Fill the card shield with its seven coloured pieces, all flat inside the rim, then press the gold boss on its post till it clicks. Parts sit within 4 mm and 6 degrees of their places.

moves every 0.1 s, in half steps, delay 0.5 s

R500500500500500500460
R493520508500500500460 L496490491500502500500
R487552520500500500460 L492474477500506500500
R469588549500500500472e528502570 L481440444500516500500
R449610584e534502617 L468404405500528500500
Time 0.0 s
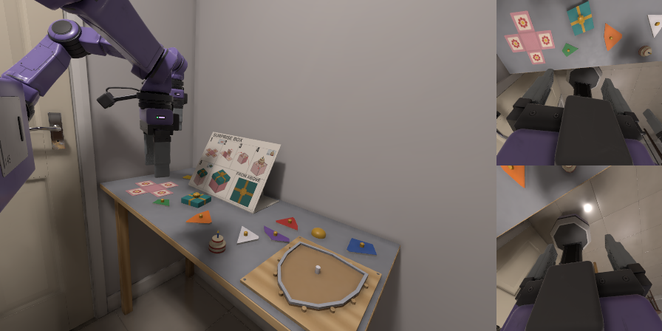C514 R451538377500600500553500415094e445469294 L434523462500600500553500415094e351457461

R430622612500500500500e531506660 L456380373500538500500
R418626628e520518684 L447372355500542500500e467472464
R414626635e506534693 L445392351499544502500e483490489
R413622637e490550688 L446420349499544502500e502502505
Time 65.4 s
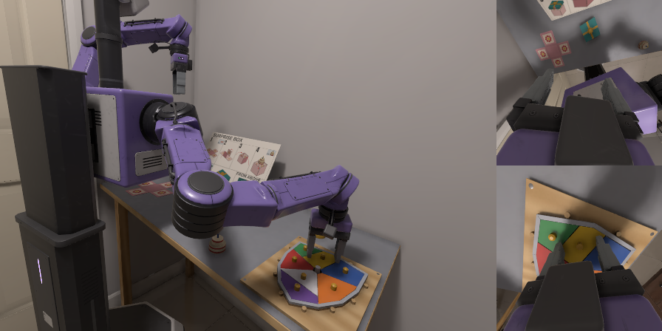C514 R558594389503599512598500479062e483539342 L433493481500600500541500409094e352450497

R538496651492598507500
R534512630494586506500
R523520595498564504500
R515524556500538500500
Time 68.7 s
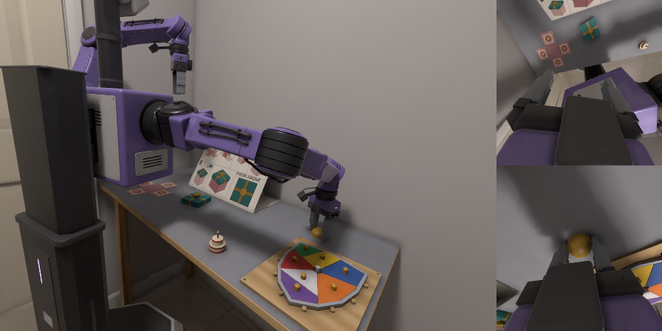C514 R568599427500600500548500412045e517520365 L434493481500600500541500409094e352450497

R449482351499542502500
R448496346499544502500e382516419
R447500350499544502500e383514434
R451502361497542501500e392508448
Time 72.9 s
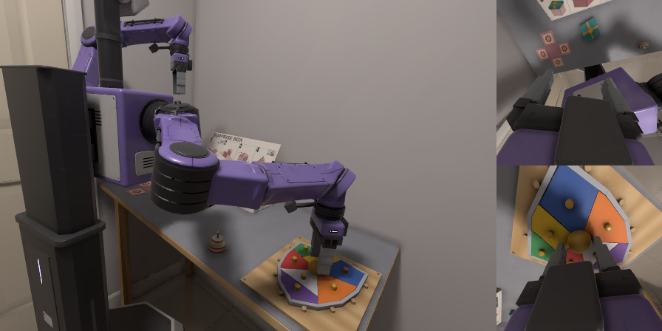C514 R551589376500600500497500400055e477526336 L433493481500600500541500409094e352450497

hold
R500500500500500500460
R500500500500500500460
R500500500500500500463
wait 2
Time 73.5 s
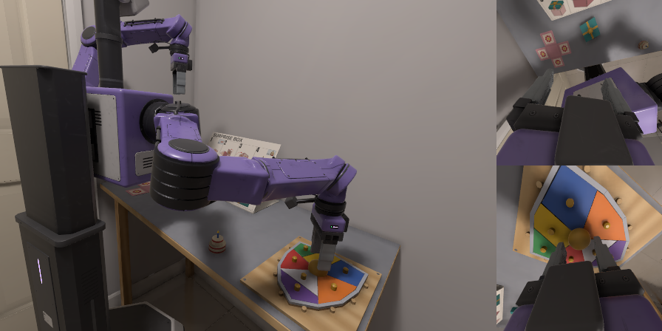C514 R551588376500600500497500400055e477526336 L433493481500600500541500409094e352450497

hold
R499502502
R499506502
R499514502
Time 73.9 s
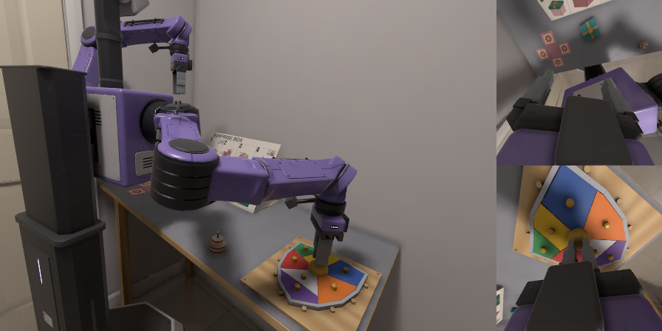C514 R551588376500600500497500400000e477526336 L434493481500600500541500409094e352450497

R499522502e501514503
R500526500e501516503
R500532500e503516504
R500534500e501514503
hold
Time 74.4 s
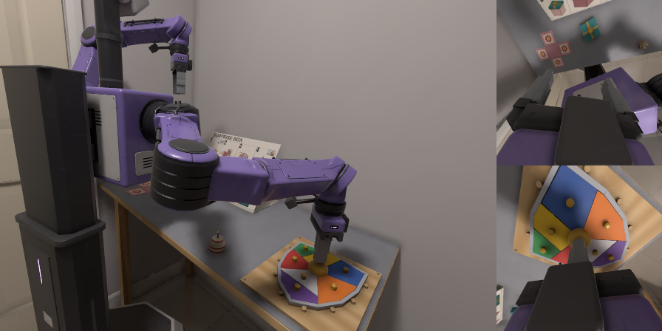C514 R551589376500600500497500400000e477526336 L433493481500600500541500409094e352450497

R500528500
R500516500
R500506500
R500496500
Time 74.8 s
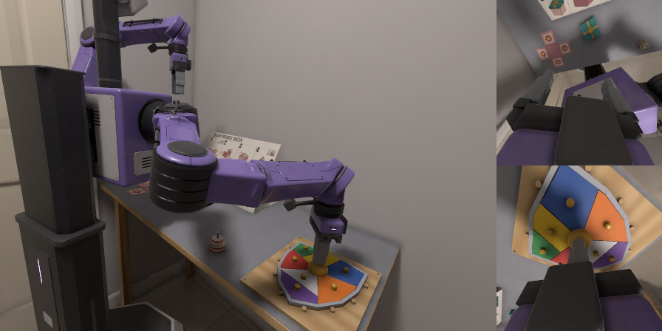C514 R550589376502600500497500400000e477527336 L432493481500600500541500409094e352450497

R500490500
R500488500
hold
hold
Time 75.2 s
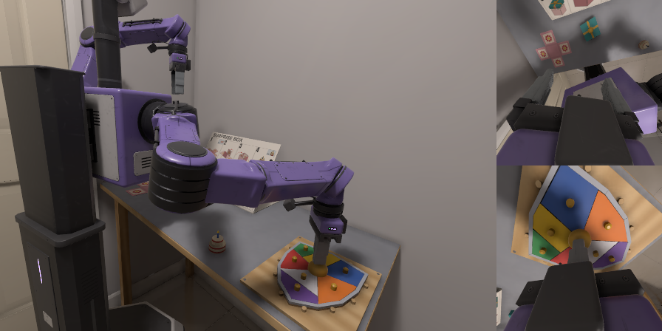C514 R550589376501600500497500400000e477527336 L433493481500600500541500409094e352451497

hold
hold
hold
hold
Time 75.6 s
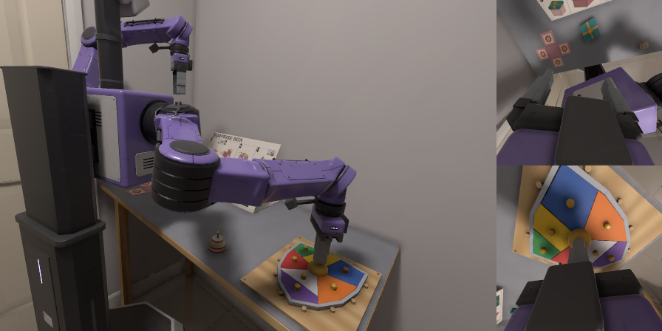C514 R551588376500600500497500400000e477526336 L434493481500600500541500409094e352451497

R500488500500500500540
R500472500500500500540e498494499
R500440500500500500540e501482498
R500412500500500500522e502464496
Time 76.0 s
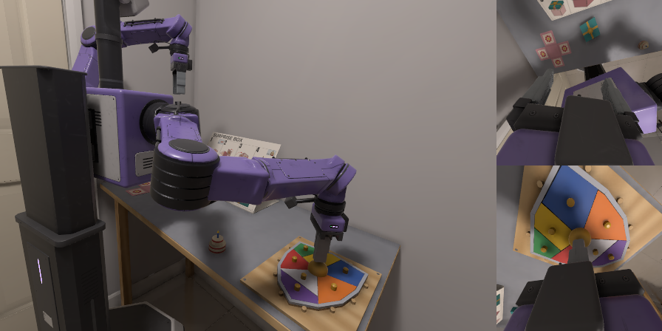C514 R551588376500600500497500400000e477526336 L434493481500600500541500409094e352451497

R500386500e506446497
R499380502e505444498 Le501502498
R499412502e505458498
R499454502e505478503
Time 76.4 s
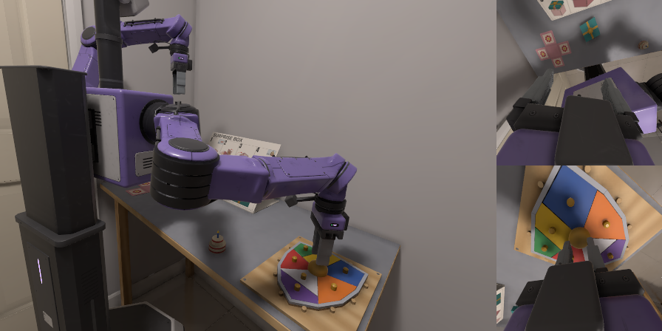C514 R551585376500600500497500400053e477525336 L434493481500600500541500409094e352450497

hold
R500498500
hold
hold
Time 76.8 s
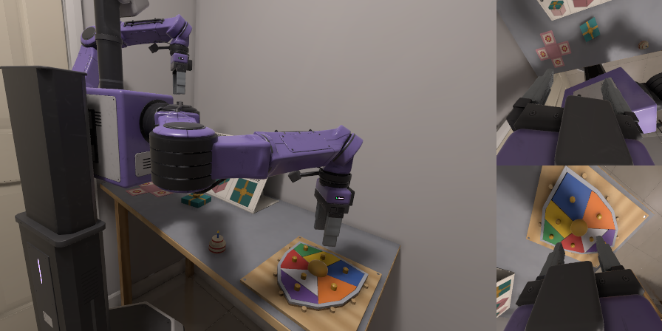C514 R551566376501600500497500400062e477516335 L433493481500600500541500409094e352451497

hold
hold
hold
hold
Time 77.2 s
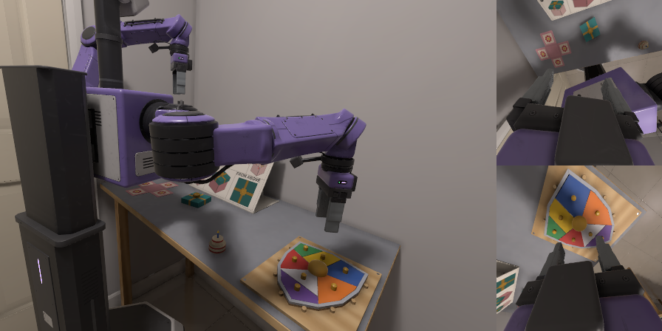C514 R551563376500600500497500400062e477515335 L434493481500600500541500409094e352450497

hold
hold
hold
hold
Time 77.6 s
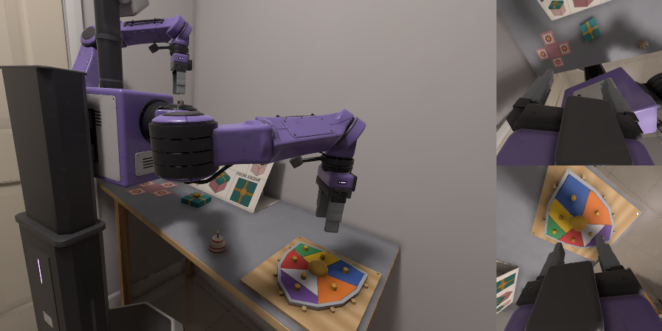C514 R551563376500600500497500400062e477515335 L433493481500600500541500409094e352450497

hold
hold
hold
hold
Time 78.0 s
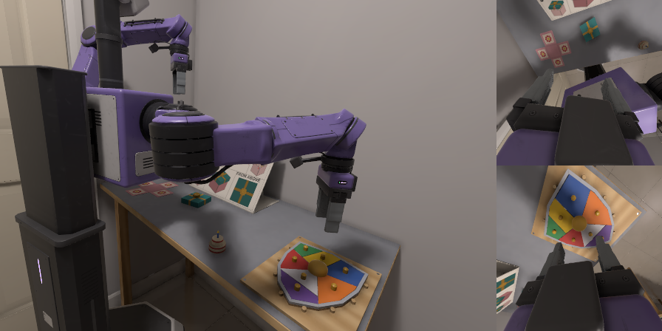C514 R551563376500600500497500400062e477515335 L433493481500600500541500409094e352450497

done
